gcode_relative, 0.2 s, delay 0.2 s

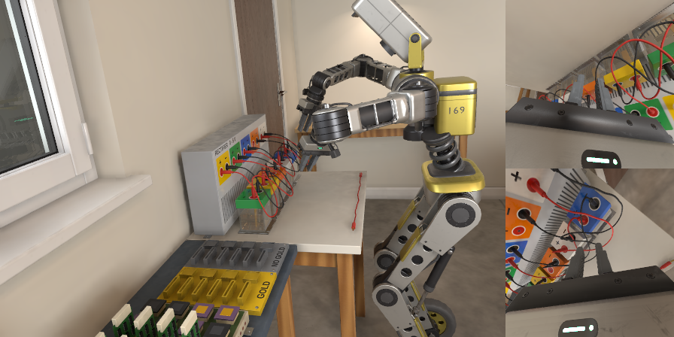R 461 -208 237, 42 -2 -91, -59 -77 -26, 22. L 405 89 162, 47 -25 -85, 75 62 23, 22. Base. Camera 144 1418 579, 31 -91 -29, -95 -29 -11

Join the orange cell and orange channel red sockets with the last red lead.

T1 G91 G1 X-23.4 Y-4.7 Z-11.3 A-1.5 B1.3 C-7.0 S21.6
T2 G91 G1 X-15.7 Y14.4 Z-5.5 A5.7 B3.9 C-3.7 S21.6
